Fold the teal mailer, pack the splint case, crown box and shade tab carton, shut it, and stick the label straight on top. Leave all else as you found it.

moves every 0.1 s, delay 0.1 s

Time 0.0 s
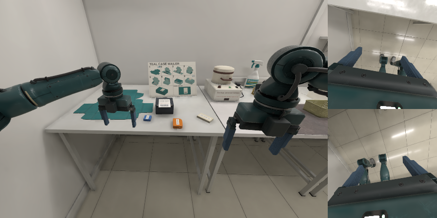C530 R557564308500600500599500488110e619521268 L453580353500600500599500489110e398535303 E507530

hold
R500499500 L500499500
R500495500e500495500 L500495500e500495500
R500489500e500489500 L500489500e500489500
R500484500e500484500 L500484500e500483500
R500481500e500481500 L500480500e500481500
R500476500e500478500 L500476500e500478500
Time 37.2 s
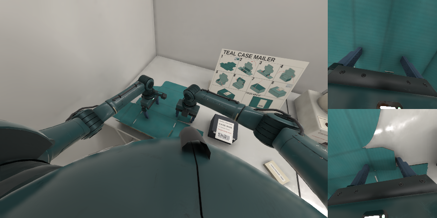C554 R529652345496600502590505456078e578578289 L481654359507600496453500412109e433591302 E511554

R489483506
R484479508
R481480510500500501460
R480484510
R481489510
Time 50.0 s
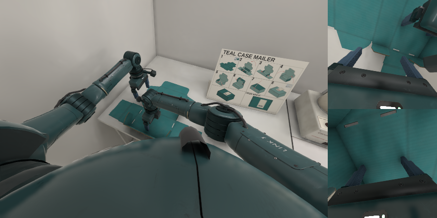C554 R483653340496600502544499590099e539574293 L469632373511599495458500409110e428580310 E511554

hold
L500501501500500500500
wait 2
R501509500 L498516500
R501510500 L497531499
L496540498
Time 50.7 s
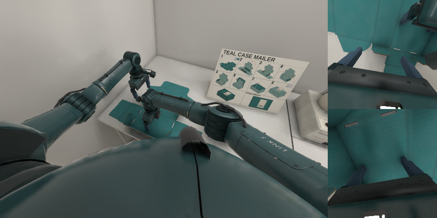C554 R483653340496600502544499590099e539574294 L468636373511599495457500410110e429581309 E511554

L496536499
L494523493
L493508488
L492496488
L493492489
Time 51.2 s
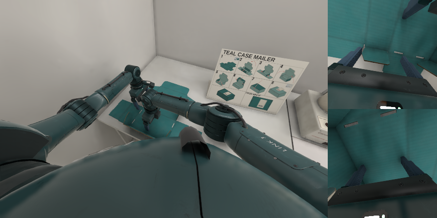C554 R483653340497600502544499590100e539574293 L466647370511599495456500410110e428585306 E511554

R501511500 L492488486498500502500
L491485483495500503500
L488482478493500503500
L486482474492500503500
R500501501500500500500 L504506509502500499500
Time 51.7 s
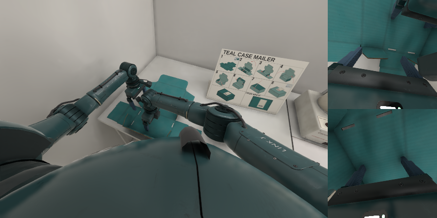C554 R483653340497600502543499590100e538574293 L462638362509599492457497410110e418586302 E511554

hold
hold
hold
hold
hold
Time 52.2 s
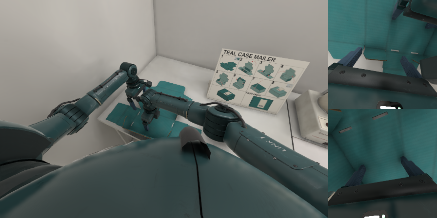C554 R483653340497600502543499590100e539573293 L464641365510599494457499410110e422586303 E511554

R501501500
R504501500 L504500500500501500500 B500500502
R507501500500501500500 L508500501 B501501506
R511501500500502500500 L513500501500502500500 B501502511
R514501500500503500500 L516501502500503500500 B501503514
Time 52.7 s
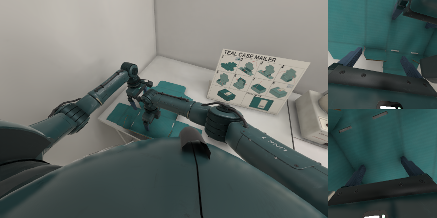C554 R484653340497600502543499590100e540574293 L466641365510599494456499410110e423586303 E511554

R517501500500504500500 L519501502500504500500 B501503517
R519501500500504500500 L522500502500504500500 B501504519
R521501500500504500500 L525500501500504500500 B501504521
R522501499500505500500 L526500501500504500500 B501504522
R522501498500505500500 L525500501500504500500 B502504523
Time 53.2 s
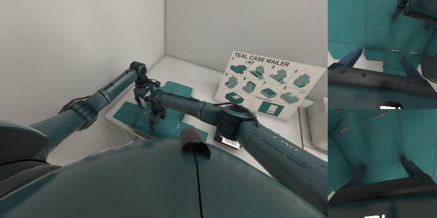C554 R494653339497600503550499587100e552575295 L477641366510599493450499414110e432585306 E511554

R522501498500504500500 L525500500500504500500 B502504522
R520502498500504500500 L523501500500504500500 B502504520
R518502498500504500500 L521501499500504500500 B501503518
R515502498500503500500 L518500499500503500500 B501503516
R512502498500502500500e512498500 L514500500500502500500 B501502513
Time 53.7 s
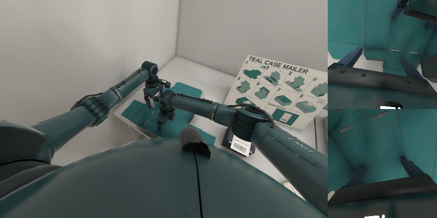C554 R504653338497600503556499583100e563576294 L489641366509599493443499418110e441583309 E511554

R508502499500502500500 L510500500500502500500 B501502509
R504502500 L505501500 B500501505
R502502500
hold
hold
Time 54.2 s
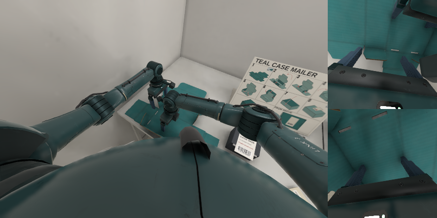C554 R507653338497600503558499581100e566575294 L493641366509599492442499419110e444582310 E511554

R497495501501494502500 L504495504500501500500
R495491502501489503500 L508490508
R495499503 L511487510500501499500
R499511501 L510488509500501499500
R500512500500503500500 L510488510501502500500
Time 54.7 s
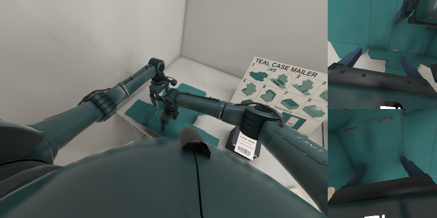C554 R506652338494600503550500587100e565575294 L496637369510599492441499420110e448578312 E511554

R501506501500507500500 L509489509501502500500
R502506501499510501500 L506494507
R503506501499510500500
R504506500499507500500
hold
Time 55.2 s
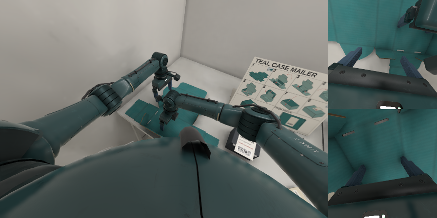C554 R506653339495600505559499581100e565576294 L499633372510599493439500421110e452575314 E511554

hold
R504506499499504500500
R505506500499506500500
R505507500499507500500
R505507500499507500500
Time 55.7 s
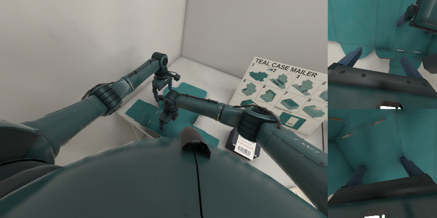C554 R506653340494600505562499579100e565576293 L499633372510599493439500421110e452575314 E511554

R505508500499507500500
R505508500499507500500
hold
R504508499
hold
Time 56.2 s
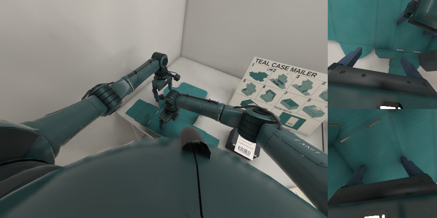C554 R506653340494600506568499573100e566577293 L499633372510599493439500421110e452575314 E511554

hold
R502500498498498499500 L490513498499494500500
R500493496498493499500 L482523495499490500500
R494492496499488500500 L484520495500492500500
R492496496500485501500
R494508497500489501500 L500500500500499500500
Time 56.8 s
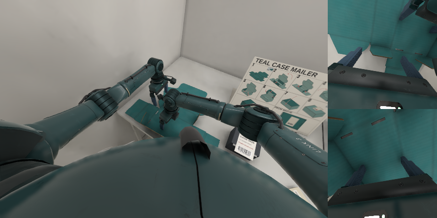C554 R506651339495600504560500580100e566576293 L494640370510599493447500415110e447580311 E511554

R498517499 L500503501
R500514499 L500515500
L499526499
L496522494
L493507489
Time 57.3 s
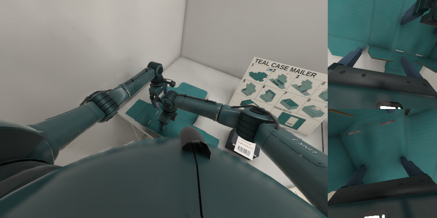C554 R504653339494600504553499585099e564577294 L493646370510599493448500415110e448582311 E511554

L491496488
L492491490
L491488488498500501500
L489485485496500502500
L486482480494500504500
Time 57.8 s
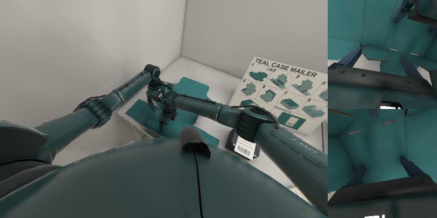C554 R504653339494600504552499585099e564576294 L490642365511599494448501415110e439585308 E511554

R501511499 L484481476493500504500
L483485474492500504500
L482490474492500505500
L483495475492500505500
L485500477492500505500e486501496
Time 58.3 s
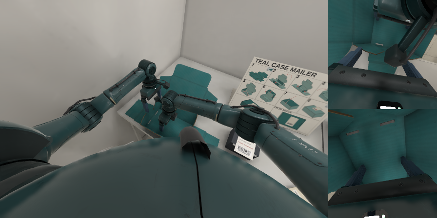C554 R504653339494600504552499585099e564576294 L484633354506599486448491415110e432587306 E511554

Re499501499 L489502485e490499499
L495502494
hold
hold
L497505494500501500500
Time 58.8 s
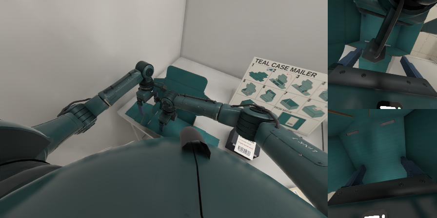C554 R504653339494600504552499585099e564576294 L480633348502598480449484416110e428587304 E511554

L495508489502501498460
L495510490503500497460
L497510496504500497460
L500509501504500498500
L501509503503500499500
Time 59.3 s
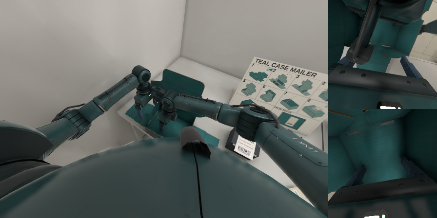C554 R504653339494600504552499585099e564576294 L478635345507599488447493415110e422590299 E511554

L502508504501500499460
L502509504500500500460
L502509504499500500460
R502507498499500500485 L502509504499500500461
R505488494 L502508504
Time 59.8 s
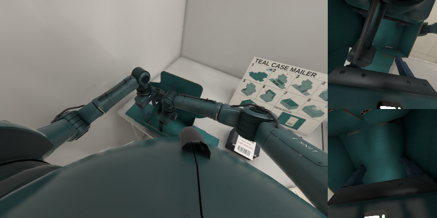C554 R504653339494600504552499585099e564576294 L480636347509599490447496415068e423590300 E511554

R509465489498501499464 L501507504
R516448485498501498500 L500506502
R524450479498502497473 L499507500
R533460475498509497500e541482496 L499507499
R540471471497519497500e544486490
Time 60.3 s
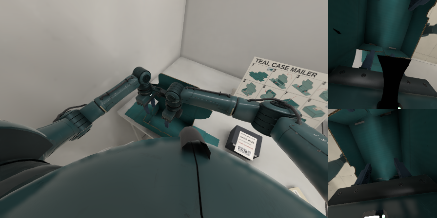C554 R512634330497600502554500584055e580568294 L481637348509599490447497415042e424590300 E511554

R546484470497531498500e547496480
R549495469498541499500e548504471
R551500469499545499500
R550503470500546500500
R548510473501545501500
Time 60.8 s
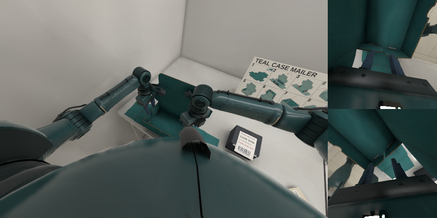C554 R536628315500600500594500535050e605568279 L481637348509599491447497415042e424590300 E511554

R545518475503545503500
R542523478505545504500
R540527479506543504500
R531537485504533503500e516503463
R519546490503521501500
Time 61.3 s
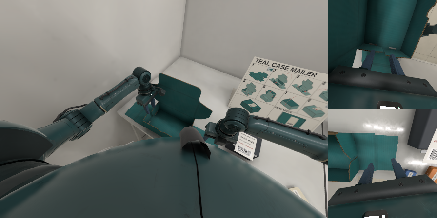C554 R556637303497600509593506465050e619570258 L481637348509599491447497415042e424590300 E511554

R509539496501510500500
R502525498
R500511501
hold
R500501501
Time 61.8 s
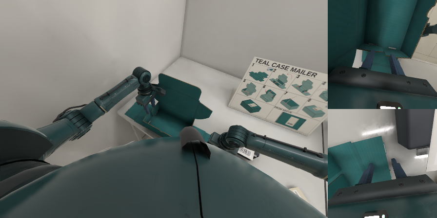C554 R562652300498599511585508447050e619574252 L481637348509599491447497415042e424590300 E511554

hold
hold
R498502498
R496503495
R496503494500500501500
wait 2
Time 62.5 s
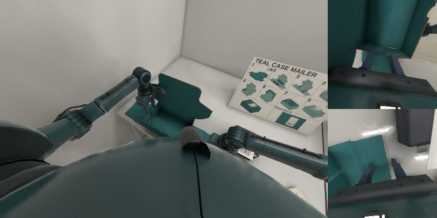C554 R561652300498599513585509448050e619575251 L481637348509599491447497415042e424590300 E511554

R492503501
R487501505
R486498505
R492495505500500501500
R494489505498500497500
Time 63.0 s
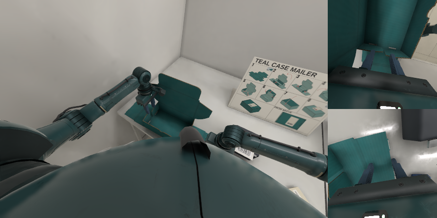C554 R558652300498599511585507447051e618576254 L481637348509599491447497415042e424590300 E511554

R492483506496500493500
R488480508493500490500
R486478510492500487500
R482479512491499486500e468502543
R484481511492499487469
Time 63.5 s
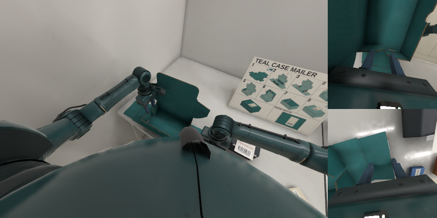C554 R554643303515599500584487447051e607578269 L481637349509599491448497415042e424590300 E511554

R503485499497500496500
R528492484503500505500
R543504476507500511500
R541516477508500512500
R531529482506500510500
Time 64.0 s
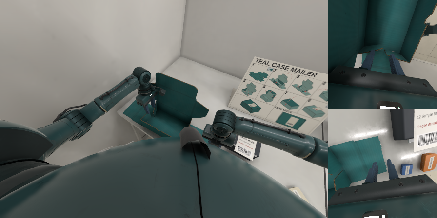C554 R563640298513599502584490447020e619572256 L480637349509599491448497415042e424590300 E511554

R522535487504500507500
R512525494502500504500
R504510498
hold
hold
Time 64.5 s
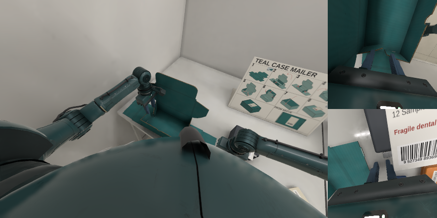C554 R571651294504600507585500447020e623570247 L481637348509599491448497415042e424590300 E511554

hold
hold
R499501501
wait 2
R500500500
hold
R498500501 L499505498499500501521
R489503506 L499500498
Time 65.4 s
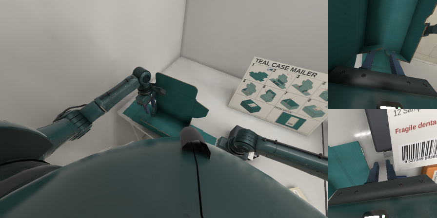C554 R570651294504600507585500447020e623571247 L481637348509599491447497415046e424590300 E511554

R479504512501500501500e488511517 L499496499
R476499515504500506500e494505510 L499498499
R478493514508500513530
R475490515511500518500
R472489517513501519500
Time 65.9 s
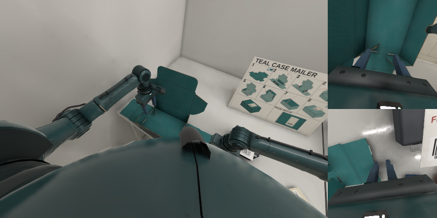C554 R561651299493599515584514448026e621573250 L480635348509599490448496415063e424589300 E511554

R473482518516502516500
R477474515518504511500 L500501500
R477470515518505507500
R475471517517506504500 L500502500499500501488
R470476521516507502500 L500503500
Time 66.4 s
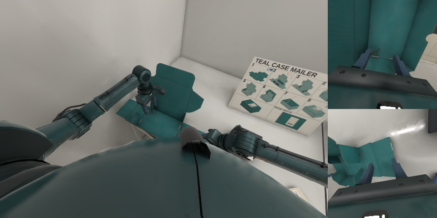C554 R546637309474585546575548454050e621575244 L481635348508599490448496415061e424589300 E511554

R465482525515508500500e475529516 L499504500
R462491526513507498500 L499505500
R464501525509506495510 L499506500
R472510519503505488500
R480513514497504482500
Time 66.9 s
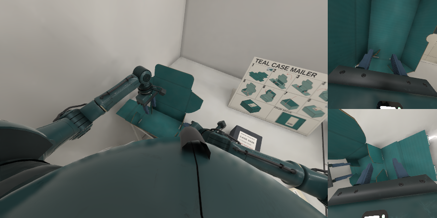C554 R528635321486576563573551455060e603591255 L481636348508599490447496415051e424589300 E511554

R489510510494502482500
R495506507492501485500e475502527
R498504506492500487500
R498504506492500487487
R500511502491500487500
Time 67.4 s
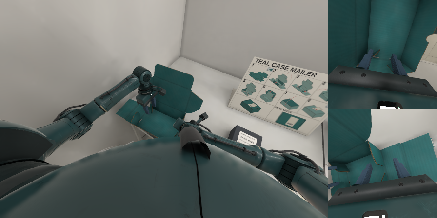C554 R525638325508583555582526449060e591594266 L481636348509599490447496415051e424589300 E511554

R503519499491500486480
R506522497490499485500
R506520497491499486489
R507514496495500493500
R508508495500501501482
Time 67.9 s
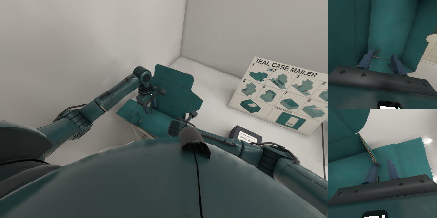C554 R527647324529586541585497448028e580595272 L481636348509599490447496415051e424589300 E511554

R506503496502500503500
R502501499
hold
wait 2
R500502501
R500510500
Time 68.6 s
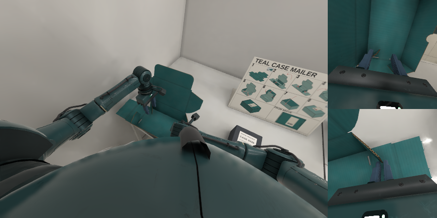C554 R529648322527586543585500447009e583595270 L481636348509599490447496415051e424589300 E511554

R500517500e499502499
R500515499
hold
R500511497500499498497
R500510497500499497526
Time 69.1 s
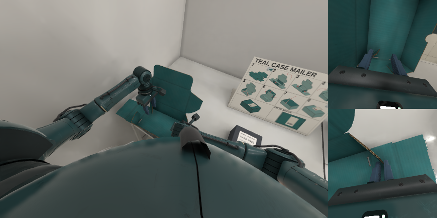C554 R529650324525587542585502447010e583595270 L481636348508599490447496415051e424590300 E511554

hold
hold
hold
hold
hold
